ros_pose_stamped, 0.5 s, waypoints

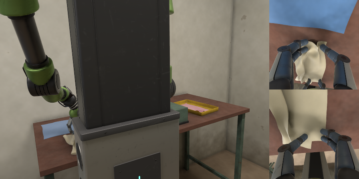R 370 -4 19, 0 -1 -100, 5 -100 1, 34, tips 0 -26 146, 12 25 146, -12 26 147. L 569 24 20, -1 9 -100, 4 -100 -9, 31, tips 0 25 145, 12 -24 147, -12 -24 146. Base. Camera -555 184 474, 88 -43 -20, -44 -90 -4
right_pose: {position: {x: 0.3702, y: -0.0042, z: 0.0190}, orientation: {x: 1.000, y: 0.023, z: 0.001, w: 0.006}}
right_gripper: {position: 0.0344}
right_thumb: {thumb_x: 0.0000, thumb_y: -0.0263, thumb_z: 0.1455}
right_index: {index_x: 0.0115, index_y: 0.0247, index_z: 0.1461}
right_middle: {middle_x: -0.0115, middle_y: 0.0257, middle_z: 0.1467}
left_pose: {position: {x: 0.5687, y: 0.0237, z: 0.0198}, orientation: {x: -0.999, y: -0.020, z: 0.003, w: 0.044}}
left_gripper: {position: 0.0315}
left_thumb: {thumb_x: 0.0000, thumb_y: 0.0246, thumb_z: 0.1452}
left_index: {index_x: 0.0115, index_y: -0.0240, index_z: 0.1466}
left_middle: {middle_x: -0.0115, middle_y: -0.0239, middle_z: 0.1465}
base: {forward: 0.0000, left: 0.0000, turn_left: 0.000}

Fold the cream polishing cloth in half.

right_pose: {position: {x: 0.3702, y: -0.0047, z: 0.0159}, orientation: {x: 1.000, y: 0.023, z: 0.001, w: 0.006}}
right_gripper: {position: 0.0346}
right_thumb: {thumb_x: 0.0000, thumb_y: -0.0262, thumb_z: 0.1461}
right_index: {index_x: 0.0115, index_y: 0.0251, index_z: 0.1462}
right_middle: {middle_x: -0.0115, middle_y: 0.0250, middle_z: 0.1460}
left_pose: {position: {x: 0.5682, y: 0.0229, z: 0.0181}, orientation: {x: -0.999, y: -0.020, z: 0.003, w: 0.044}}
left_gripper: {position: 0.0339}
left_thumb: {thumb_x: 0.0000, thumb_y: 0.0276, thumb_z: 0.1460}
left_index: {index_x: 0.0115, index_y: -0.0251, index_z: 0.1466}
left_middle: {middle_x: -0.0115, middle_y: -0.0248, middle_z: 0.1465}
base: {forward: 0.0000, left: 0.0001, turn_left: 0.000}
